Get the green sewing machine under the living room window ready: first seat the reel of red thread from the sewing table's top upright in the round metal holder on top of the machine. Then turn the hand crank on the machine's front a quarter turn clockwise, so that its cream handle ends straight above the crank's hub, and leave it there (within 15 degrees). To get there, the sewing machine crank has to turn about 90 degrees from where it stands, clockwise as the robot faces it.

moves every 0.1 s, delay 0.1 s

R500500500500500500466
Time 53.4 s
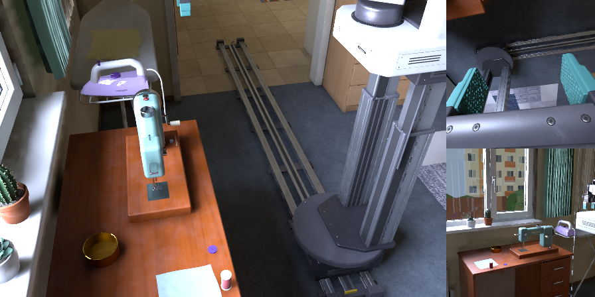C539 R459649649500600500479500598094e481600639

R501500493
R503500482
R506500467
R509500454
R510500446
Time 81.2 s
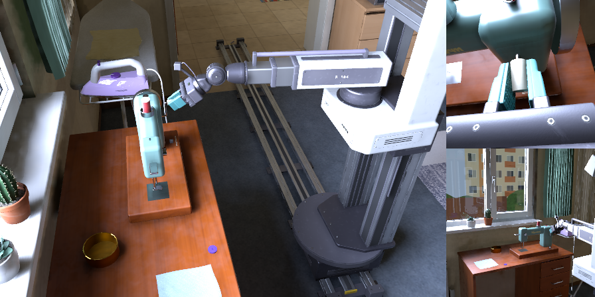C539 R450700560417553483480500598018e516674570

hold
R499501500500500500530
hold
hold
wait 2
R500500500
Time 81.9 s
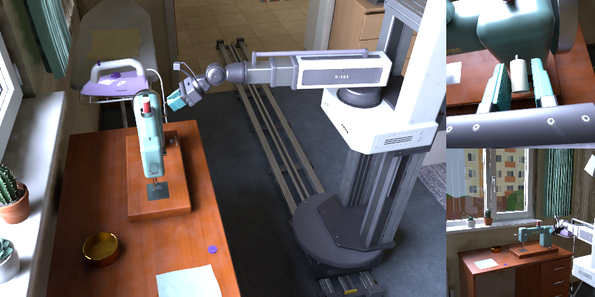C539 R450700561417553483480500598033e515674570

hold
hold
R503502500500500499500
R509504502501500497500
R517507503501500495500
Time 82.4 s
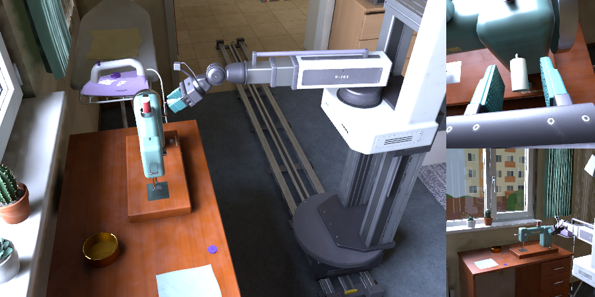C539 R450700561417554483480500598048e516674570

R524510505501500493500
R527511506502500492500
R529512506502500492500
R527511506502500492500
R522510505501500493500
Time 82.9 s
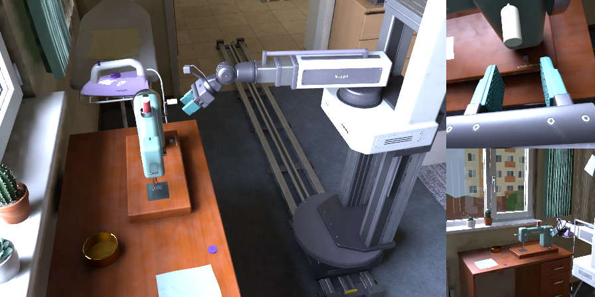C539 R463705563424564485480500598048e524674571

R517508504501500494500
R512505502501500496500
R507503501
hold
hold
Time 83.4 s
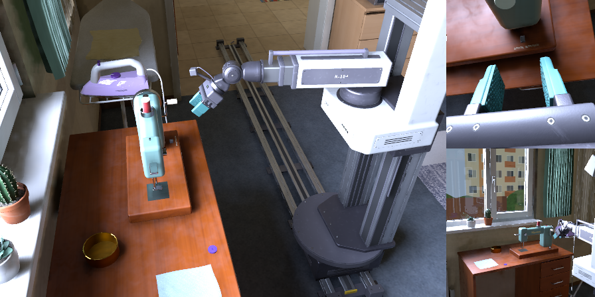C539 R470708565429569486480500598048e530674572

hold
hold
hold
hold
hold
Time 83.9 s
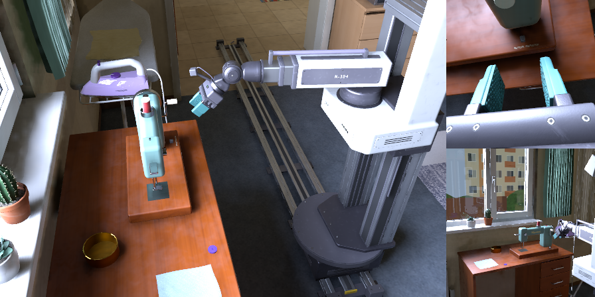C539 R470708565429569486480500598048e529674572

hold
hold
hold
hold
hold
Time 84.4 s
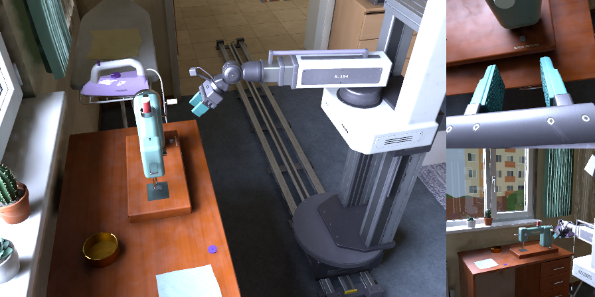C539 R470708565429569486480500598048e529674572

done
